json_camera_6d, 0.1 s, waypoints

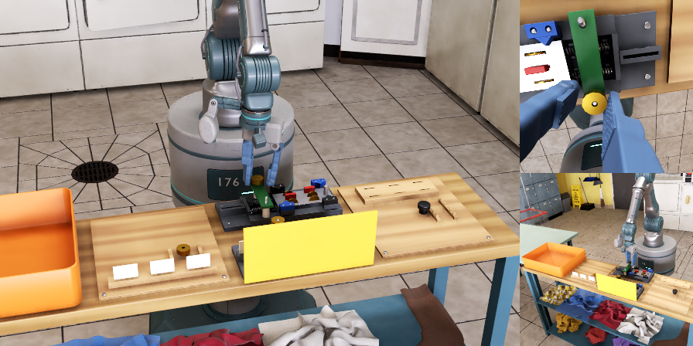R -19 11 1749, -7 87 49, -98 -14 11, 34. Base. Camera 1725, 0 -87 -48
{"arm": {"position": [-0.019, 0.011, 1.749], "rotation": [-0.168, 0.475, -0.864, -0.983, -0.143, 0.112], "gripper": 0.034}, "base": [0.000, 0.000, 0.000]}

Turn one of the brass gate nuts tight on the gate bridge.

{"arm": {"position": [-0.019, 0.011, 1.749], "rotation": [-0.178, 0.480, -0.859, -0.982, -0.149, 0.120], "gripper": 0.000}, "base": [0.000, 0.000, 0.000]}
